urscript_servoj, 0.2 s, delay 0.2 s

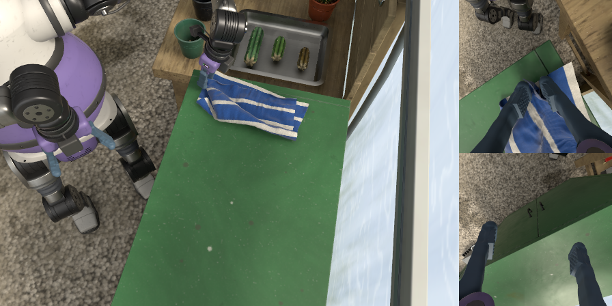R joints 114 0 -88 75 -67 98 -103, 440 67 1190, 0 0 -100, 0 100 0, 100. L joints -37 79 45 122 103 -103 54, 294 425 1024, -15 -24 -96, -46 88 -15, 14. Torso joints 277. Camera 876 136 1886, -37 24 -90, 52 85 1
servoj([1.9874, -0.0077, -1.5357, 1.3035, -1.1745, 1.7052, -1.7953]) # right
rq_move(0) # right
servoj([-0.6418, 1.3706, 0.7801, 2.1305, 1.7940, -1.7941, 0.9437]) # left
rq_move(219) # left
set_torso([0.277])

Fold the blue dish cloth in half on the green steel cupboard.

servoj([-0.6326, 1.3744, 0.7898, 2.1298, 1.8067, -1.8082, 0.9506]) # left
rq_move(209) # left
